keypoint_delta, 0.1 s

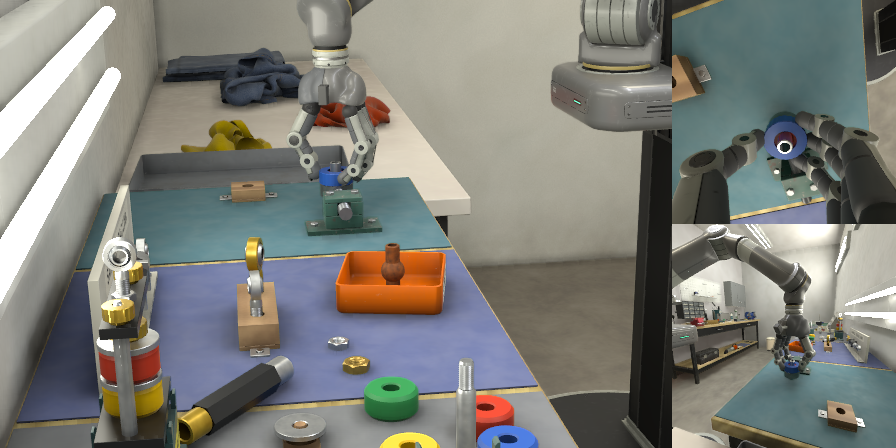R -17 470 1845, 0 100 0, 97 -1 -23, 51, tips 0 -36 175, 30 23 177, 0 38 178, -30 22 177. Camera 1399, -1 29 96, 100 3 0

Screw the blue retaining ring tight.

R501500499513500496489500505t500499500i500501500m500501500r500501500
